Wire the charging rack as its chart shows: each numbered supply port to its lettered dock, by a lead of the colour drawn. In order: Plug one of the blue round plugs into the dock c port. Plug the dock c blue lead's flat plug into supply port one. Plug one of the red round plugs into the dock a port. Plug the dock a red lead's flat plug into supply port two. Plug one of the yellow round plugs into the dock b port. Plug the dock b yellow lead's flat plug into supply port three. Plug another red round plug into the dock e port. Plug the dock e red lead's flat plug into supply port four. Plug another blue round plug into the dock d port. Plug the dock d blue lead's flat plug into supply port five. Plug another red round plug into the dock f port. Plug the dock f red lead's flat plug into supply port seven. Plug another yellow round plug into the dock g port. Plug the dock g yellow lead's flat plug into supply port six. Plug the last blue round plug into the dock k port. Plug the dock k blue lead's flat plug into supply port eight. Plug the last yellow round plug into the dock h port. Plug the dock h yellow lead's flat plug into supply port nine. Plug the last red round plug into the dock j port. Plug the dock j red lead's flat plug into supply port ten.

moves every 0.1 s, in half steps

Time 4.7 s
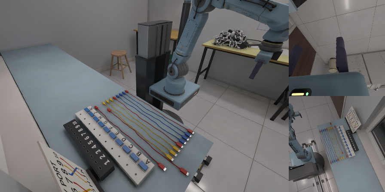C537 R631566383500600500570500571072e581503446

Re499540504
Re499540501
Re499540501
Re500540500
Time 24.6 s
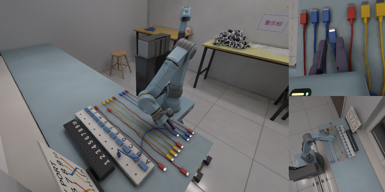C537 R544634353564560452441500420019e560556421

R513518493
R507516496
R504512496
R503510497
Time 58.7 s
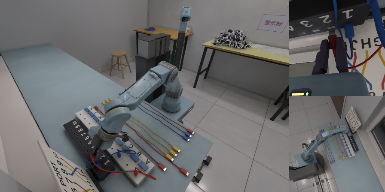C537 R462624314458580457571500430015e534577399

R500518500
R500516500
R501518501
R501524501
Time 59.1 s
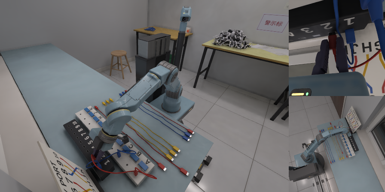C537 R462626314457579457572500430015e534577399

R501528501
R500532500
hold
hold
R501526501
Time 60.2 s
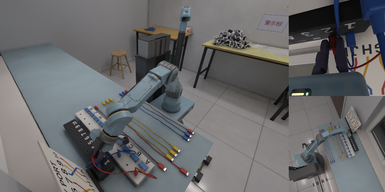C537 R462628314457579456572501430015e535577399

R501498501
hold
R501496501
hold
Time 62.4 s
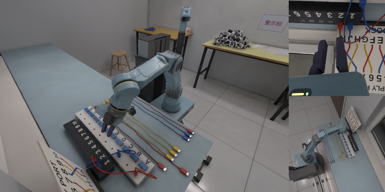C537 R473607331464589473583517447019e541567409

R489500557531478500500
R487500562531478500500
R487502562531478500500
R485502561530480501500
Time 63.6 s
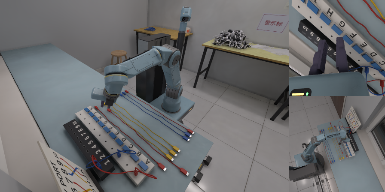C537 R463607371465592520594533513019e539562418

R485498561530480501500
R485498561530480501500
R485500558530478501500
R485508555531478500500
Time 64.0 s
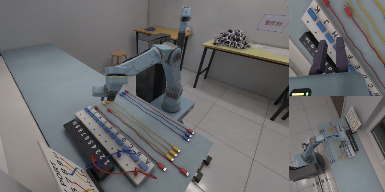C537 R460607384460585535590528535019e540560421

R486516551531480500500
R488528544530480501500
R489536540530478501500
R491540538528478500500
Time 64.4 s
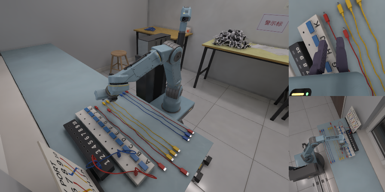C537 R457614394453576546582517554019e541559422

R489542540530478501500
R489540540530480501500
R489542537528480500500
R488542533523482500500
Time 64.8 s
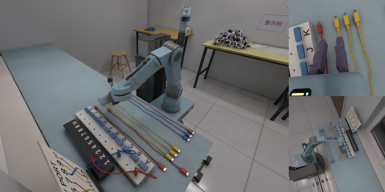C537 R455623403446565554572504569019e542559421

R488546527516488501500
R489542520508494500500
R490534513
R493520507
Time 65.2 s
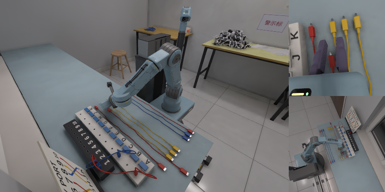C537 R452631407443562555570500572019e540560419

hold
hold
hold
R489504511500500500497
R478508520e482504507
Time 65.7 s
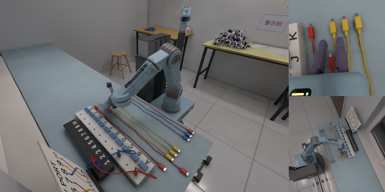C537 R452632407443562555569500572019e539561419

R473512524
R475516523
R483518517
R490520510
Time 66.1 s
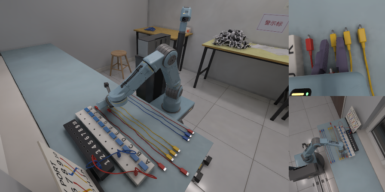C537 R446635412443562555570500572016e535562420

R494518506
R496514504
hold
R499504501
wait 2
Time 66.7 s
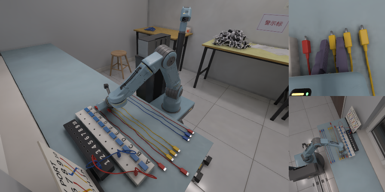C537 R445638413443561555570500572016e534563419

R499504501500502500492
R499504501500502500492
R499504501500500500484
hold
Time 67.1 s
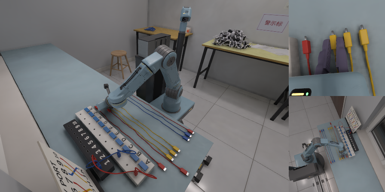C537 R445638413443561555570501571011e534563419

hold
hold
R499500501
R496494504
R490482513497500497500
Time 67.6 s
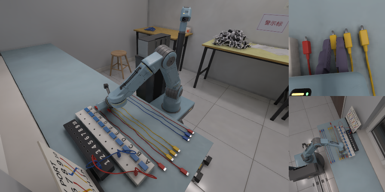C537 R445637413443561555570500571011e534563419

R483470523494500494500
R474464536490500490500
R462464550484500485500
R461460551479502482500
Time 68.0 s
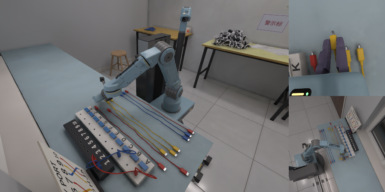C537 R439630421448569550570500571011e532560427

R471460533476506482500
R493460499474512486500
R517458463473518493500
R533456437473522499500
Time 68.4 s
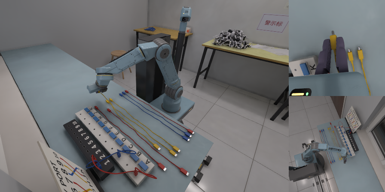C537 R437621422460583539576507565011e530558434

R537454427475524500500
R539456426475524500500
R540456425473524499500
R540458425473524499500
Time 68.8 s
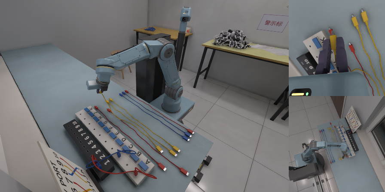C537 R446611405466590528586518547011e533558432

R540462425473526499500
R544468423473526499500
R546478425473524499500
R553488423473524499500
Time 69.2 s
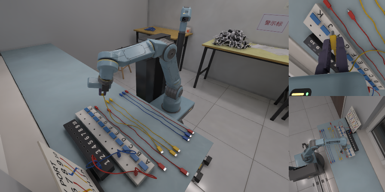C537 R456604388470594515593525525011e536558429

R556496423473524499500
R557500422472524500500
R557502422472524500500
R559500420473524499500e518496496
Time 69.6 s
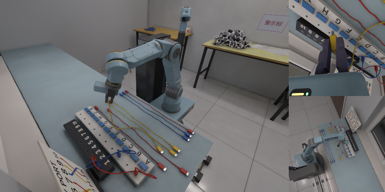C537 R468603371472596500596528502011e541557427

R557500422473524499500
R556500423472524500500
R557500422472524500500
R556500423473524499500
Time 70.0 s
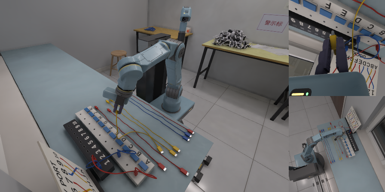C537 R481603354471595486594526478011e546556425

R557500422473524499500
R557500422473524499500
R556498423473524499500
R552500424472524500500
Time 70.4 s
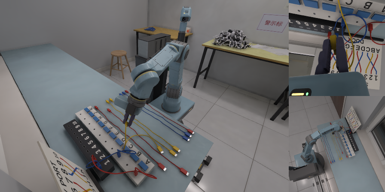C537 R493603337468591473588518457011e551557420

R549504425472526500500
R532518433473526499500
R508534443475524500500
R485548455475522500500
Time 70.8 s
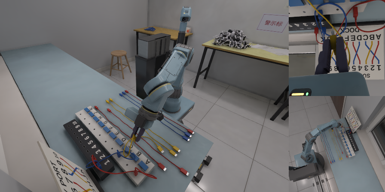C537 R500607322461584462578508438011e556560414

R476558462477518500500
R471558469486512500500
R471554475494506500500
R477542480497502500500
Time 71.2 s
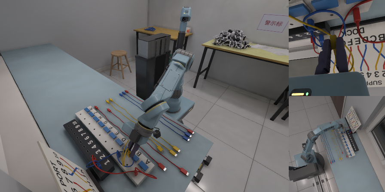C537 R494619314458579457572500430011e554564407

R486528486
R493514493
R497506497
hold
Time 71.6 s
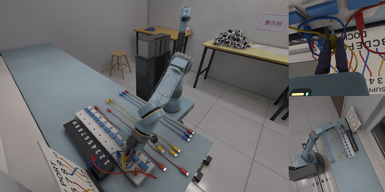C537 R492623312458579456571499430011e553567404

hold
hold
R499510501499500501500
R500518503497500503500
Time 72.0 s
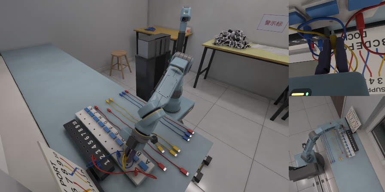C537 R492624312457579456571500430011e553567404

R501520501497500503500
R500518500
R501522499
R500522500
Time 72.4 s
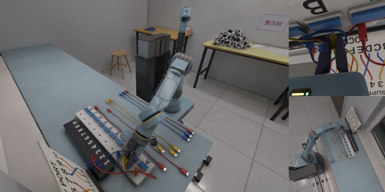C537 R492628313456578455572500430011e554567404

R500524500
R500524500
R500524500503500500500
hold
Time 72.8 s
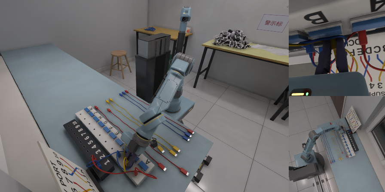C537 R492630313455577454572500430011e554567403

hold
R499506501
R499498501
R499496501
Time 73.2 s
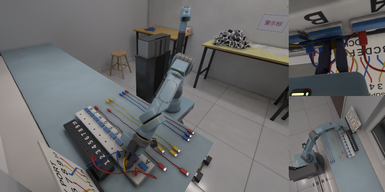C537 R492630312456577455572500430011e554567403

hold
hold
R500496500500500500510
R500496500500500500508
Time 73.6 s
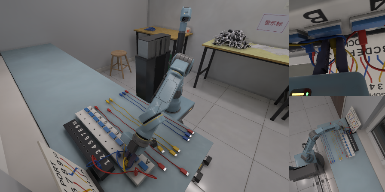C537 R492630312456578455572500430018e553567403

hold
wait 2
R501502501
R503498503
R507490507
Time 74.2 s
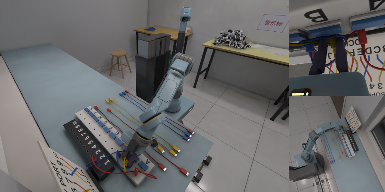C537 R493629313456578455572500430019e554567403

R516474515
R526456525
R530448529500502497500
R530452529500506492500
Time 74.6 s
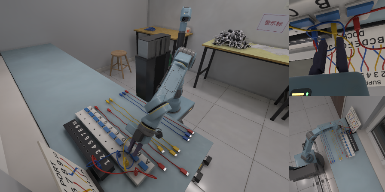C537 R498620318457578455571499429019e557562410

R524462524503512483500
R519474518503516475500
R514482514501518470500
R514482511501520470500
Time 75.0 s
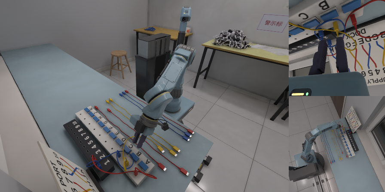C537 R502614322467586461560487421019e557560414

R514482511503520469500
R514484511503520469500
R513484513503520469500
R514484511503520469500
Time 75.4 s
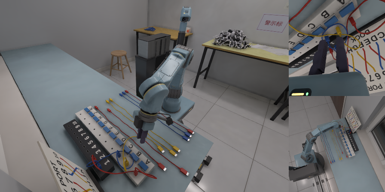C537 R506610325483592466542476413019e555560413

R514484511501520470500
R514484514501520470500
R511486517503520469500e479500507
R510492518501520467500
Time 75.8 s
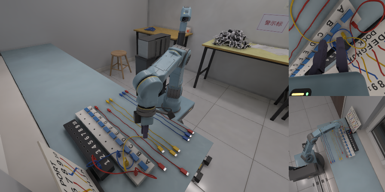C537 R509607328500595468522469407019e551561414

R506498523501520467500
R507500524503518469500
R506500525501520470500
R506500525501520470500
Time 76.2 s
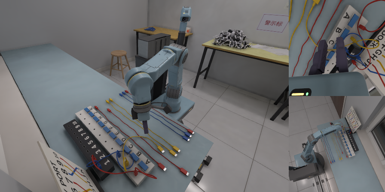C537 R510607334517593468500467405019e548560416

R504500524503520469500
R506504520503520469500
R504510518503520469500
R504516516503520469500
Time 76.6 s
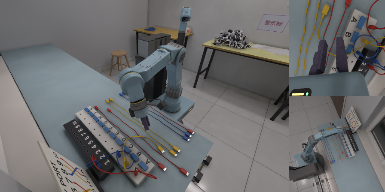C537 R511608338534588465478472407019e546559419

R504520513501520470500
R506520511501520470500
R504518513500520469500
R504520513501520467500
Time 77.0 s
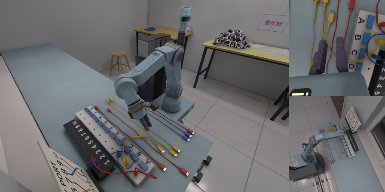C537 R513613341547578459458480412019e543559420

R504518513503520469500
R503518511503520469500
R503518511501518470500
R503520511501518470500
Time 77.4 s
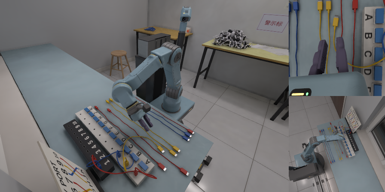C537 R513617343558566453442493419019e541560421

R507524507501516476500
R508534500501510484500
R511536494500506492500
R510530493500502497500
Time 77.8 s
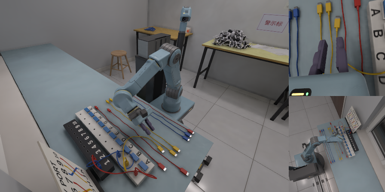C537 R515624343561560449436500423019e539561419

R507520496
hold
hold
hold
hold
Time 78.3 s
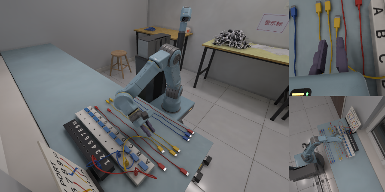C537 R516625342561560449436500423019e539561418

R510508490500508500500
R520518480500516500500
R527526470500520500500
R528530469500524500500
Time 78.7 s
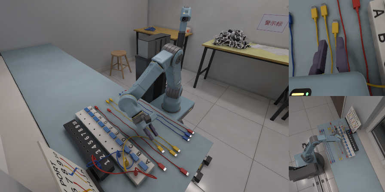C537 R519629338556560443429500430019e543561417

R528532469500520500500
R524528473499514501500
R515526481
R510520490
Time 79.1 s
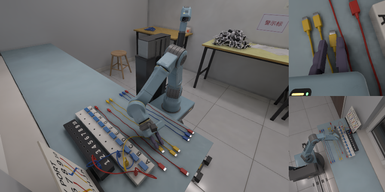C537 R525635333549560437422500438019e547561415

R506516491
R506512494
hold
hold
